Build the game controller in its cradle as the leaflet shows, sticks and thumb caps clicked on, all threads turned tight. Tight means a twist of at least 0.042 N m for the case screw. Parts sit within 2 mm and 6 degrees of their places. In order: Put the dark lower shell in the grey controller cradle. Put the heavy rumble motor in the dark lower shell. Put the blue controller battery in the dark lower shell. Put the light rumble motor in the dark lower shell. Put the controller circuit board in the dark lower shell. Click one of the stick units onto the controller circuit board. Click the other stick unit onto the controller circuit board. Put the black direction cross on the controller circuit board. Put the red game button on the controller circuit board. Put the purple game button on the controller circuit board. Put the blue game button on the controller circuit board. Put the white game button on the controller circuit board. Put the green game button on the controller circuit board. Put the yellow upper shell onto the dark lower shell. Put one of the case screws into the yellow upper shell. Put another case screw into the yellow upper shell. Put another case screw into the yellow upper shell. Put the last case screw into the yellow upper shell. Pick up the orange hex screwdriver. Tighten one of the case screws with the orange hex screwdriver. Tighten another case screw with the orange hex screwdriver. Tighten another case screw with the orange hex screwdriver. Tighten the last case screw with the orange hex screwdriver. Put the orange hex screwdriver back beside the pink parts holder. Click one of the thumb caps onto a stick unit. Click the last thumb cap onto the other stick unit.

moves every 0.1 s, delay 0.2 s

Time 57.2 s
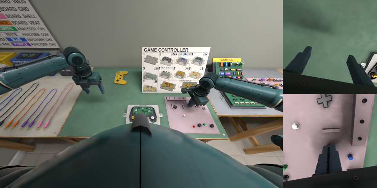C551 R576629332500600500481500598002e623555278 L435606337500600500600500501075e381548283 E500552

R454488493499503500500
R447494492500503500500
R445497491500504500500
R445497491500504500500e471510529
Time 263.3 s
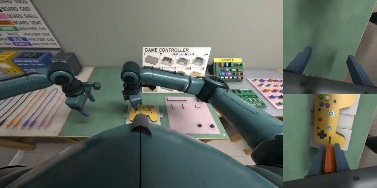C551 R491608317501600500533500406019e564567312 L435606312500600500500500400075e373546270 E500552

R500496501500490500500
hold
R500500500
hold
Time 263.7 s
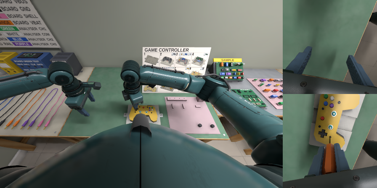C551 R491607317501600500544500410019e564566312 L435606312500600500500500400075e373546270 E500552

R500500500500496500500e501495502
R500499500500475500500
R500498500500454500500
R499499500500445500500
R500500500500443500500
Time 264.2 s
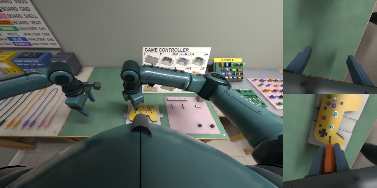C551 R491607317501600500566500425019e565563313 L435606312500600500500500400075e373546270 E500552

R500500500500443500500
R500500500500443500500e503488503
R500499500501442500500
R500499500500442500500
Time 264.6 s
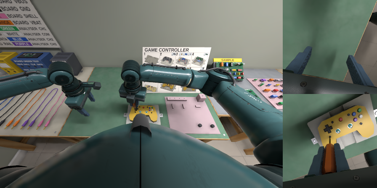C551 R491607317500600500599500490019e565560314 L435606312500600500500500400075e373546270 E500552

R500500500500443500500
R500500500500443500500
R500500499500442500500e502491502
R500500500500442500500
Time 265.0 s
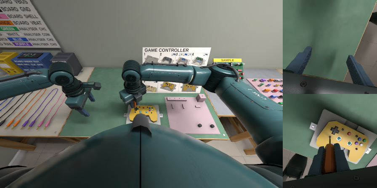C551 R491607317499600500572501570019e566556315 L435606312500600500500500400075e373546270 E500552

R500499500500443501500
R500499500501443500500
R500500500501442500500
R499500500500442500500e499491502
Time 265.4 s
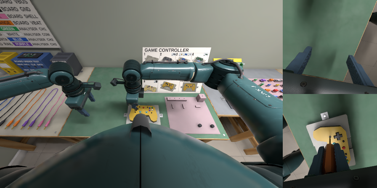C551 R491607317498600499493501600019e567553316 L435606312500600500500500400075e373546270 E500552

R500500500500443500500
R500500500500443500500
R500499500500442500500
R500500500501442500500
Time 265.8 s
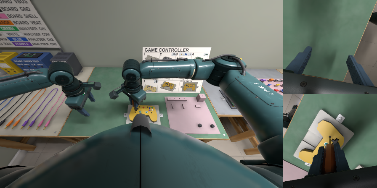C551 R491607317499600498419501559019e566549317 L435606312500600500500500400075e373546270 E500552

R500500500501442501500
R500500500500442500500e500493501
R501499500500443500500
R500499500500447500500
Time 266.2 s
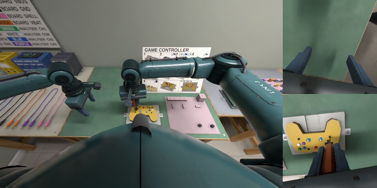C551 R491607317500600498406499465019e565547317 L435606312500600500500500400075e373546270 E500552

R500500500500467500500
R500500500500488500500
R500500500
hold
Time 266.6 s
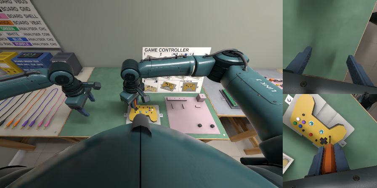C551 R491606317501600498443499418019e565545317 L435606312500600500500500400075e373546270 E500552

hold
R500502500
R500504500
R500505500
R500504500500503500500
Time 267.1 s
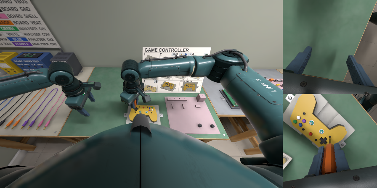C551 R491607317501600498444499417019e565546317 L435606312500600500500500400075e373546270 E500552

R500503500500524500500
R500502500500547500500e502504499
R500502500500558500500
R500502500500560500500
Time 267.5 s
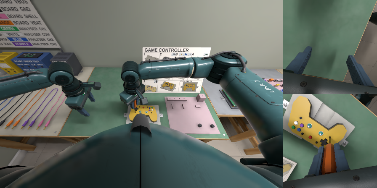C551 R491608317501600498426500433019e565547317 L435606312500600500500500400075e373546270 E500552

R500502500500560500500e503506499
R500502500499559500500
R500502500499560500500
R500502500500560500500e502506499
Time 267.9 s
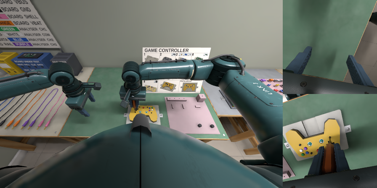C551 R491608317500600498401500516019e566549317 L435606312500600500500500400075e373546270 E500552

R500502500500560500500
R500502500500560500500
R500502500499560500500
R500502500499560500500e501507498
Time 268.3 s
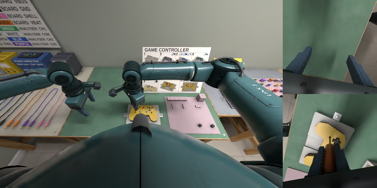C551 R491608317499600499451501587019e566551316 L435606312500600500500500400075e373546270 E500552

R500502500500560500500
R500502500500559500500
R500502500500559501500
R500502500499560501500
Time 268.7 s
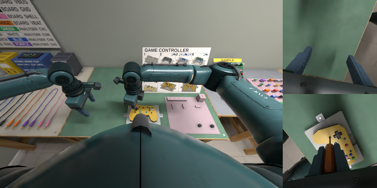C551 R490608317499600500537500593019e566555315 L435606312500600500500500400075e373546270 E500552

R500502500499560500500e499509498
R500502500499560500500
R500502500500560500500
R500502500500560500500
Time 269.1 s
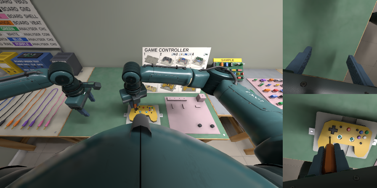C551 R491608317499600500596500529019e566559314 L435606312500600500500500400075e373546270 E500552

R500502500500560500500
R500502500500560500500e498513495
R500502500500559500500
R500502500500556500500
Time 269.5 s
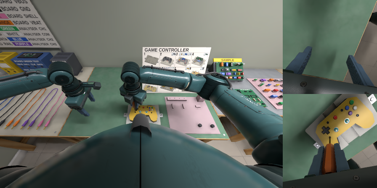C551 R491608317501600501582500443019e564565313 L435606312500600500500500400075e373546270 E500552

R500502500500535501500
hold
R500499500500495500500
R500496500500487500500e501492504
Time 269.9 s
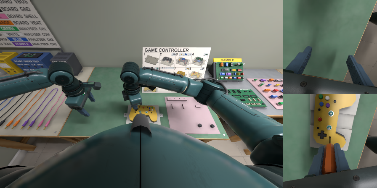C551 R491608317501600500533500406019e563570311 L435606312500600500500500400075e373546270 E500552

R500496500500490500500
hold
hold
hold
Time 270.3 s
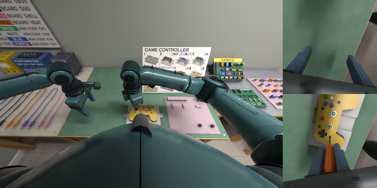C551 R491607317501600500544500410019e563568312 L435606312500600500500500400075e373546270 E500552

R499499500500475500500e503488504
R499499500500451500500e505476508
R500499500500443500500
R501499500500443500500
R500500500500443500500
